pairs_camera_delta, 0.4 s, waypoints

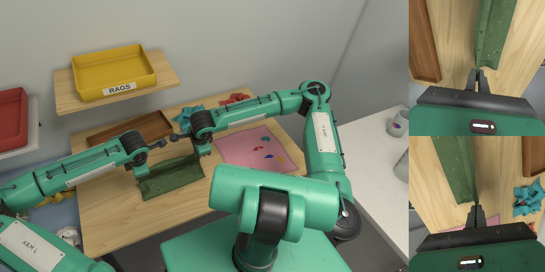R -28 62 1025, -11 48 87, -37 -83 41, 2. L -227 128 963, -10 48 87, 37 83 -42, 7. Base. Camera 921, 1 -67 -74

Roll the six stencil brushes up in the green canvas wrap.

R: position x=+4 y=+1 z=-12 rotation rx=+0.6 ry=-0.1 rz=+0.2 grip=-2 | L: position x=+3 y=+2 z=-12 rotation rx=+0.7 ry=+0.0 rz=+0.0 grip=-2 | base forward=+0 left=+0 turn_left=+0.0
